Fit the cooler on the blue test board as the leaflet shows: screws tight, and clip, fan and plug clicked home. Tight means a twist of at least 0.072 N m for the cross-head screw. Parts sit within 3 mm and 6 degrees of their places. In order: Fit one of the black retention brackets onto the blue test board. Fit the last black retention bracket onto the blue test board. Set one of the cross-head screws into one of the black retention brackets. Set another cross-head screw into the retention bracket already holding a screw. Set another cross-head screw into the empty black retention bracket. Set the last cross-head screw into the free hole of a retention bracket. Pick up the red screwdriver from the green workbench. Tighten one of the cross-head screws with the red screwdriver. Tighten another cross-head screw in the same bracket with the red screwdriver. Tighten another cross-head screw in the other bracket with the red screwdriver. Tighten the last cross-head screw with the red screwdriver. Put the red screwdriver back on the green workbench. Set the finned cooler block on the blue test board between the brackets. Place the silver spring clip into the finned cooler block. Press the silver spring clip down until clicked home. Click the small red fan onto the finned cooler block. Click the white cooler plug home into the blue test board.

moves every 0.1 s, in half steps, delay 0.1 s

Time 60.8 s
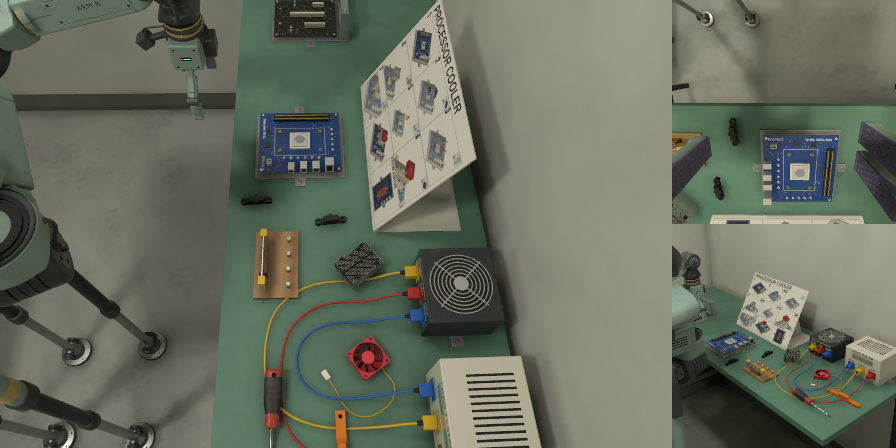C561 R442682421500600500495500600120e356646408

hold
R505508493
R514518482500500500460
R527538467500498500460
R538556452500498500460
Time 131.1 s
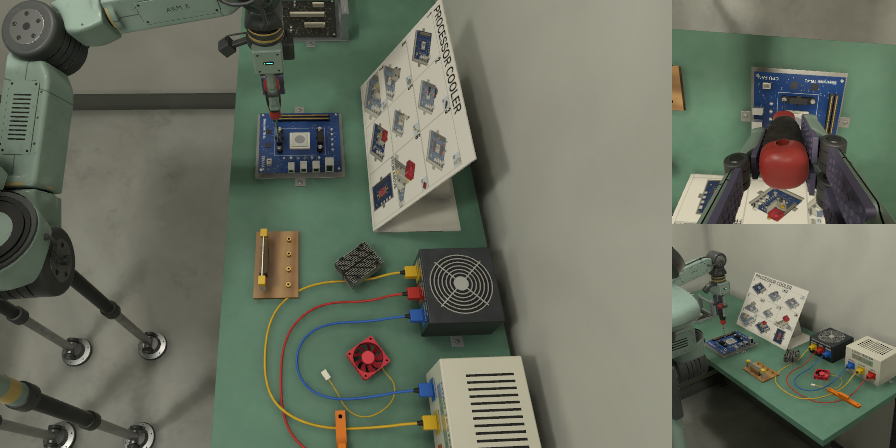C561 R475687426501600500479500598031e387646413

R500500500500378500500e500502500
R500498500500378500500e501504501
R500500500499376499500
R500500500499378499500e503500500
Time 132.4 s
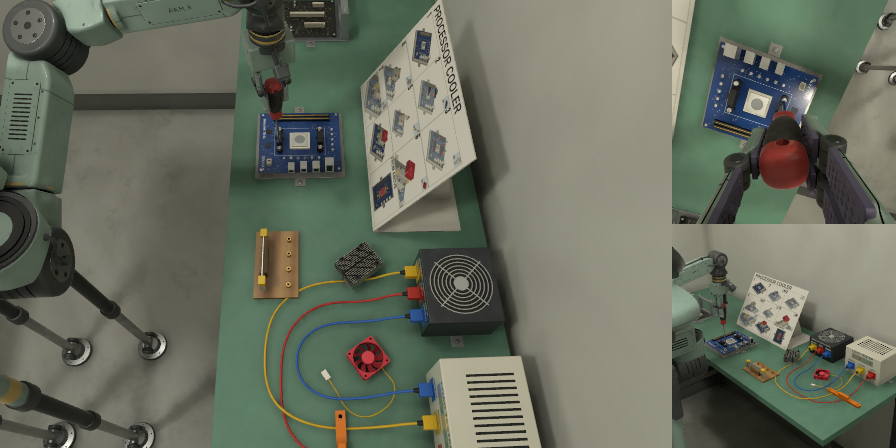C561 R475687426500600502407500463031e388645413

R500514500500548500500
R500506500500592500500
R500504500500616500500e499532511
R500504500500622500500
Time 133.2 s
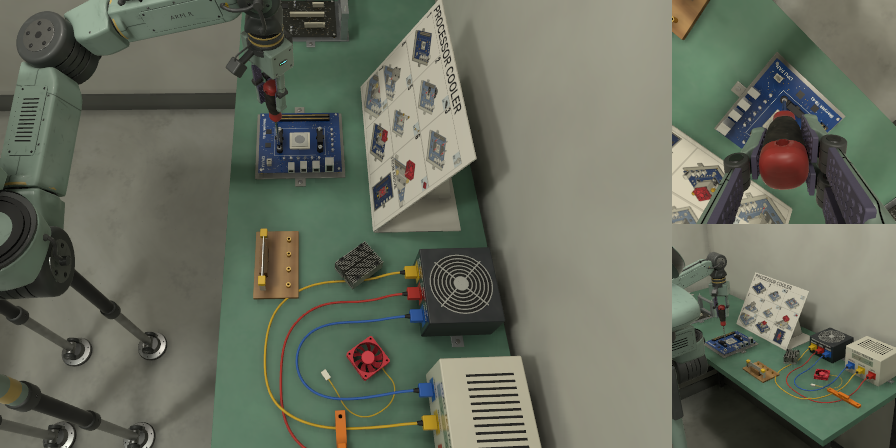C561 R475689426501600501440500580031e388653416

R501504501500620500500e500510503
R501504501499624501500e501496499
R501504501500624500500
R500504500500622500500e500500500
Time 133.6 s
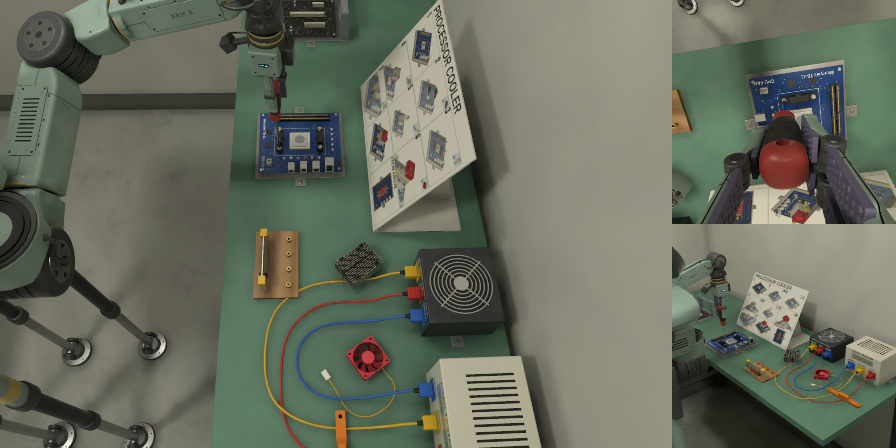C561 R475689426501600499521500598031e388653416

R500504500500622500500e499494499
R500504500500622500500e500502500
R500504500500624500500e501498499
R501504501500624500500e501496499
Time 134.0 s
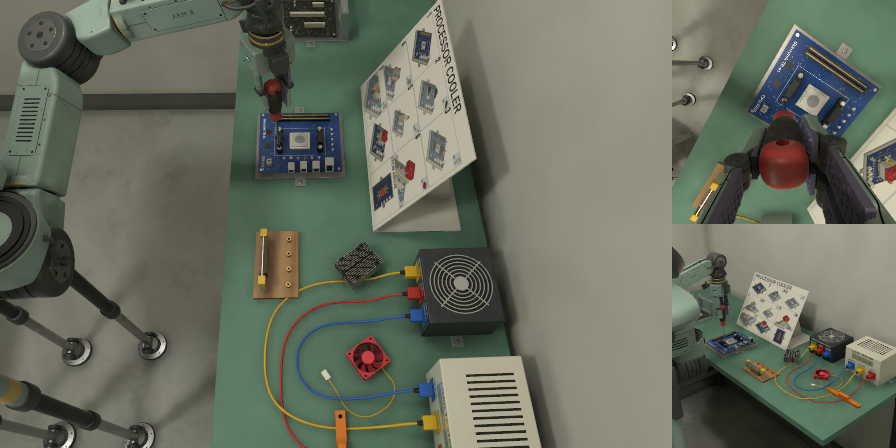C561 R475689426500600499588500547031e389653416

R501504501500622500500e504506502
R501504501500622500500e503502500
R500504500500622500500e499496499
R500504500500622500500e501504501
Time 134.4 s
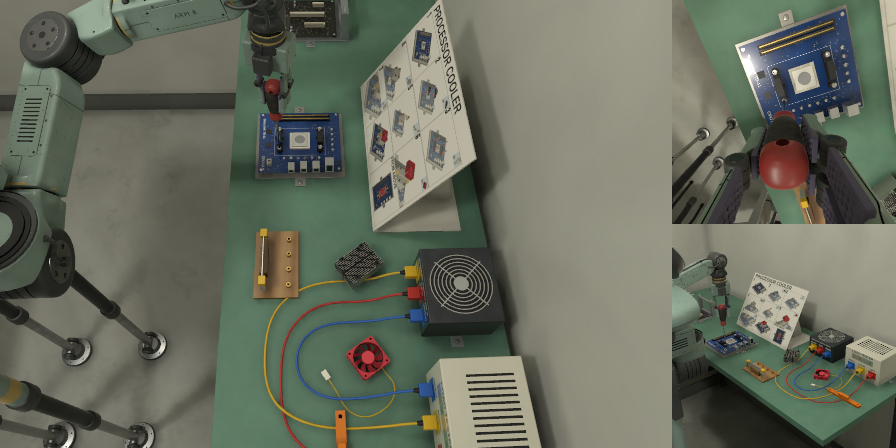C561 R475689426499600499593500463031e390653415

R500504500500622500500e504514504
R501502501500616500500
R501494501500576500500
R500488500500524500500
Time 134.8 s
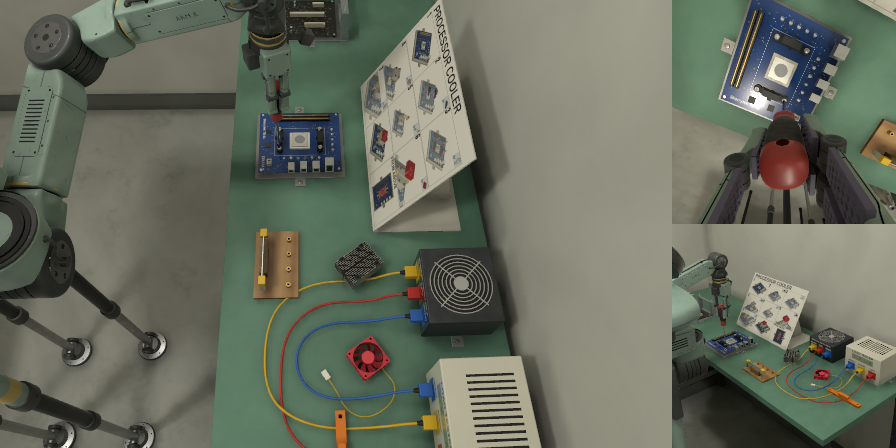C561 R475689426499600500537501407031e390655416

R500488500500458500500e496484496
R500494500500408500500e493476493
R500498500500384500500
R500500500500378500500e490478492
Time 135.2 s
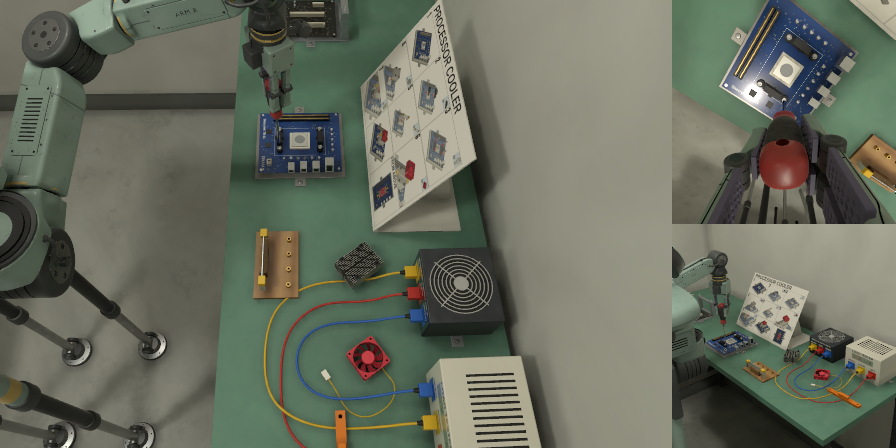C561 R475687426499600499568501427031e390652415

R500498500500380500500
R499498501500378500500e491470490
R500500500499380499500e492484494
R500498500500376500500
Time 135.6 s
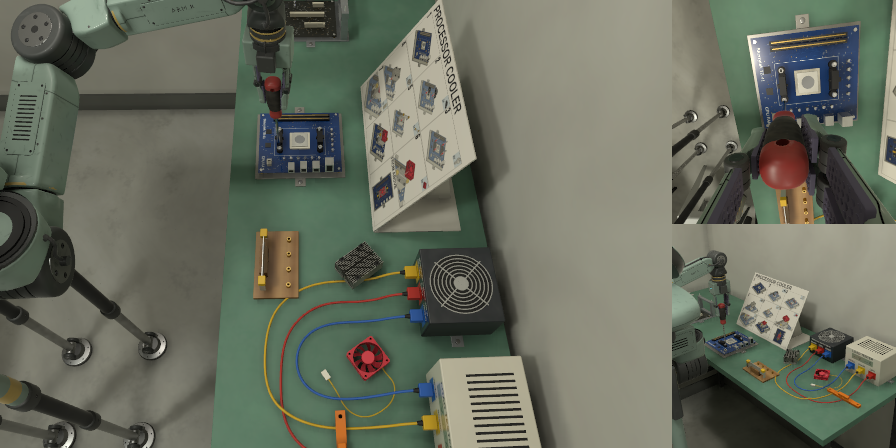C561 R475687426499600499600501504031e389648414

R500500500500378500500e490480492
R500500500500380500500e494492497
R499500499500380500500
R500500500500378500500e497506503
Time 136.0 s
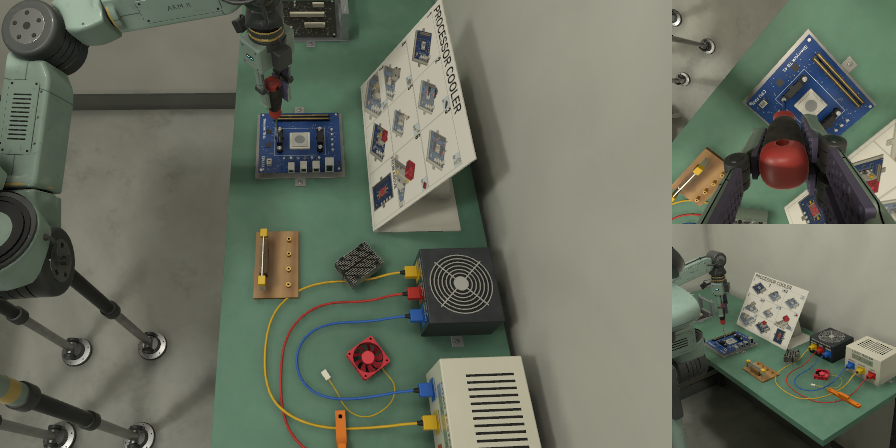C561 R475687426501600499562500579031e387645413

R500498500500376500500
R500500500500378500500e497498500
R500500500500378500500e501506501
R500500500500380500500
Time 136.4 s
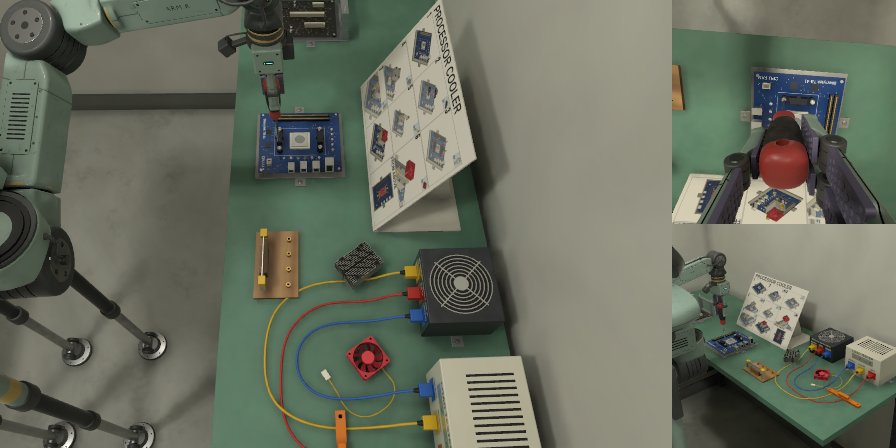C561 R475687426501600500479500598031e387645413

R500500500500378500500e501506501
R500498500500380500500
R501500499499378499500
R501500499500378500500e500494497
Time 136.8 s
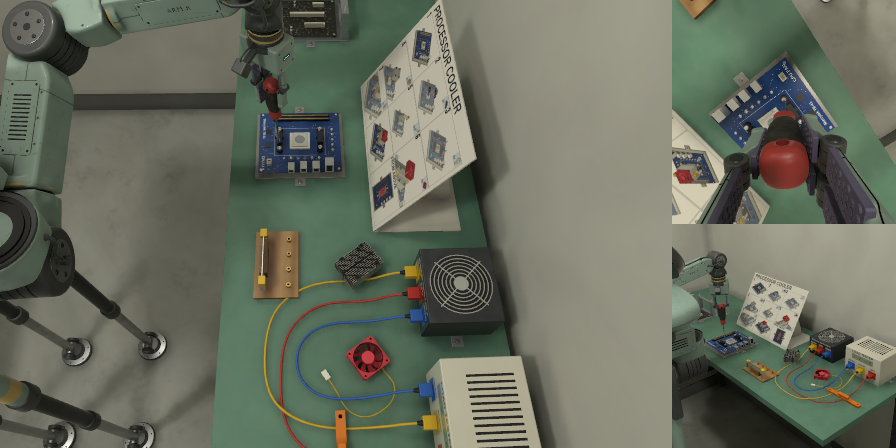C561 R475687426501600501411500546031e387646413

R500500500500380500500e504510504
R500500500500386500500
R500508500500428500500
R500514500500478500500
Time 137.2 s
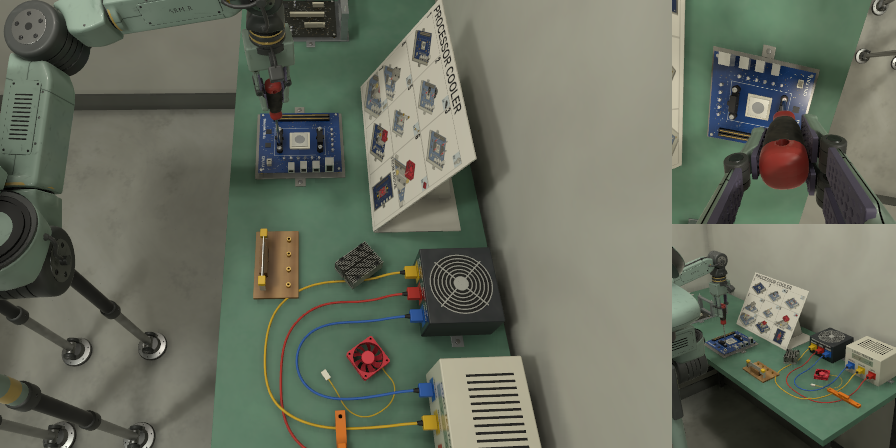C561 R475687426500600502405500468031e388646413

R500512500500544500500
R499504501500592500500e498518507
R499502501500616500500e496512504
R499502501500624500500e497514506
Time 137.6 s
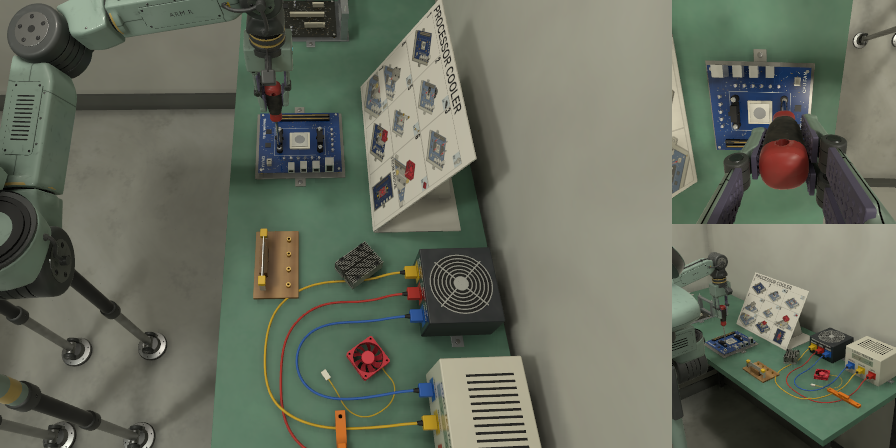C561 R475689426500600502400500505031e388648414

R500504500500622500500
R500504500500620500500e505526509
R500504500500620500500
R500504500500622500500e504514504
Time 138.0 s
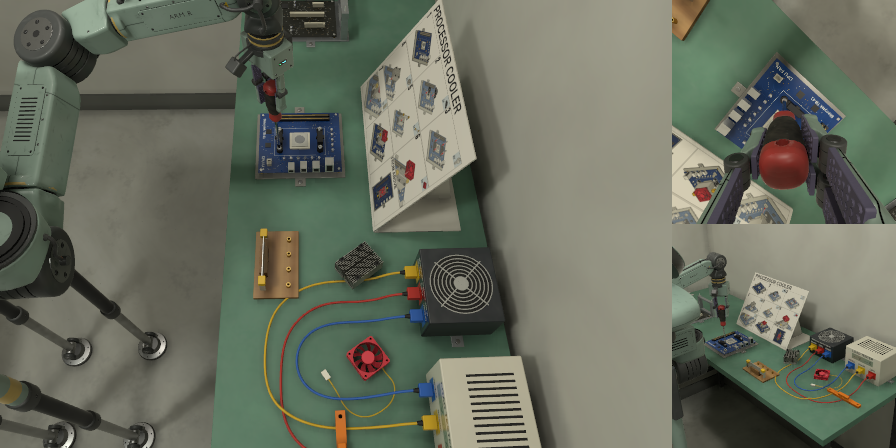C561 R475689426502600501439500579031e388652415

R501504501500622500500e501504501
R500504500500622500500e497488497
R500502500500624500500e500498500
R500502500500622500500e503510503
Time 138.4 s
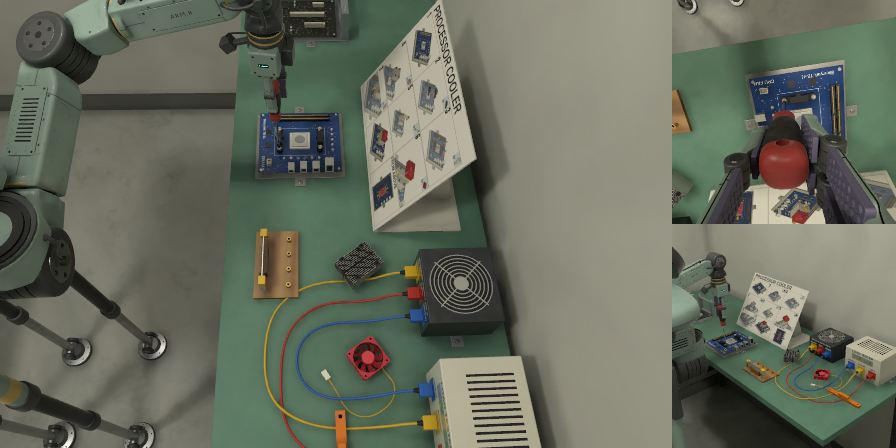C561 R475689426501600500521500598031e388653416

R501504501500622500500e503500500
R500504500500620500500e501496499
R500504500500622500500e503502500
R500504500500622500500e501496499
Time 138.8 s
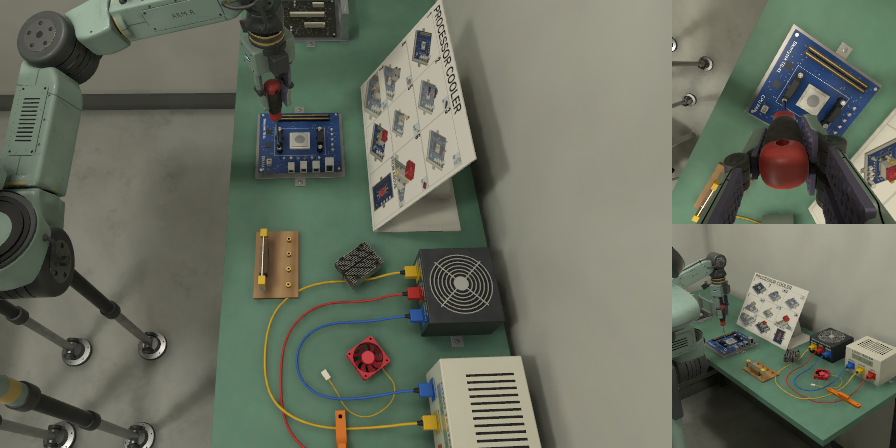C561 R475689426501600499588500547031e389653416

R501502501500622500500e503500500
R501502501500624500500e503502500
R501504501500622500500e503492497
R500504500500622500500
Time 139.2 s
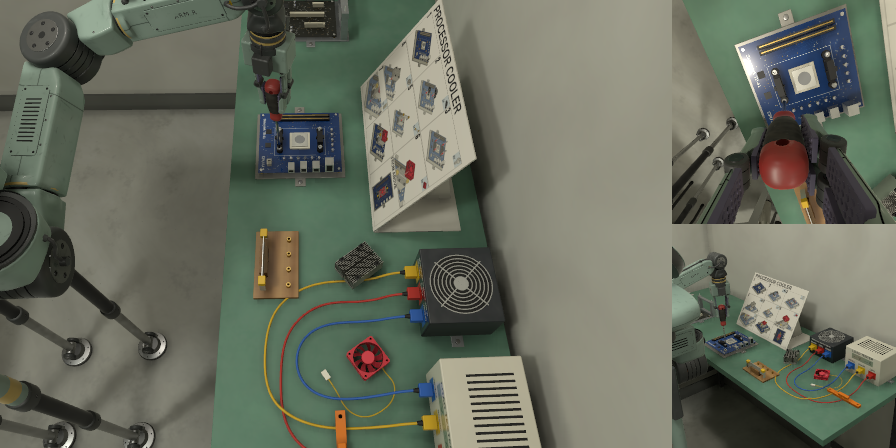C561 R475689426499600499592500462031e389653416

R500504500500620500500e504514504
R501504499500614500500
R500504500500574500500e503510503
hold
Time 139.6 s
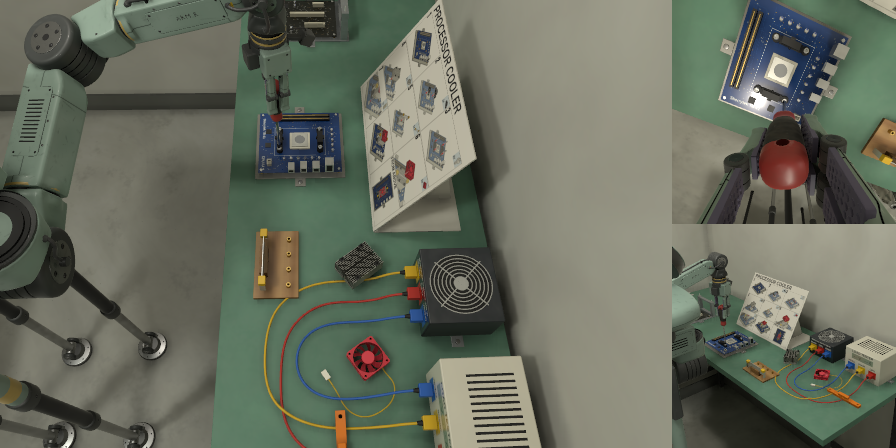C561 R475689426499600500535501406031e390655416

R500504500499504499500
hold
hold
R501494501
R501488501500492500500
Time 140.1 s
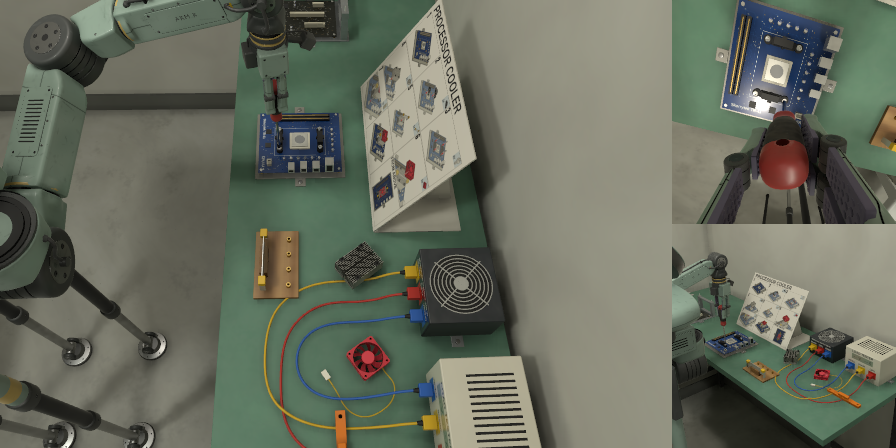C561 R475689426499600500530501405031e390655416

R500486500500452500500
R500492500500406500500e497478494
R500498500500382500500e495472491
R500500500500380500500
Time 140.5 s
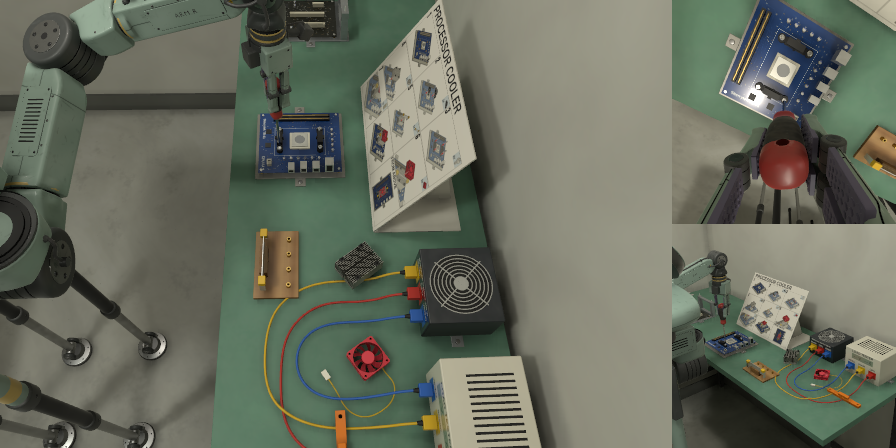C561 R475687426499600500560500420031e390653415

R500500500500380500500e492476491
R500498500500378500500
R500498500500378500500e489470488
R500500500499380499500e492484494
